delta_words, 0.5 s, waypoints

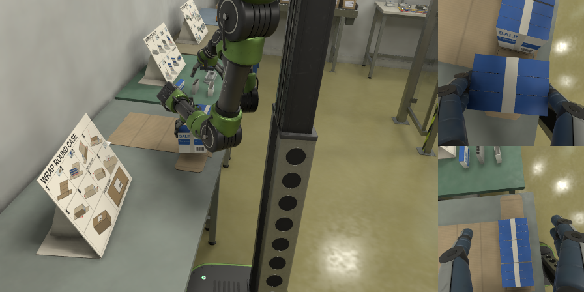R -8 657 1819, 7 88 46, 99 0 -15, 126, tips 0 -75 146, 12 74 146, -12 75 146. L -57 791 1520, 6 90 42, 100 -6 -3, 105, tips 0 60 146, 12 -62 147, -12 -62 147. Base. Camera 908, 3 49 87, 100 -6 0

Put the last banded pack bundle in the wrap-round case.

R right 0 tipaway 0t500500500i500500500m500500500 L right 9 up 2 away 38 tipaway 3 cw 7 tipleft 3 close 15t500467500i500531501m500532502 B500500500
